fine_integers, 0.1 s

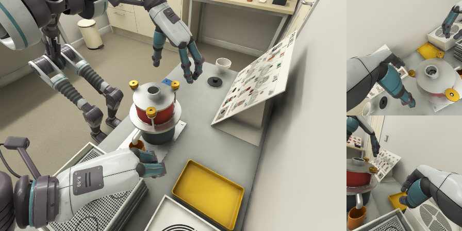R 857 -357 180, 15 46 -88, 69 58 43, 15, tips 21 40 153, 30 76 154, 6 75 154. L 764 -67 243, 1 0 -100, -100 6 -1, 117, tips 21 11 153, 33 -125 155, 9 -129 155. Base. Camera 978 -442 540, -31 55 -77, 86 50 1
85674,-35698,18005,-11845,-27552,-7708,1475,2140,4030,15338,2968,7556,15425,598,7534,15412,76361,-6654,24297,-21499,22870,-93,11686,2136,1053,15265,3345,-12484,15523,914,-12863,15452,0,0,0

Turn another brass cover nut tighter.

85674,-35712,17997,-11844,-27549,-7712,1480,2159,4033,15339,2966,7551,15388,596,7564,15444,76583,-6881,24396,-22120,22263,-85,10001,2132,-50,15313,3342,-11830,15472,914,-11895,15453,5,-14,0
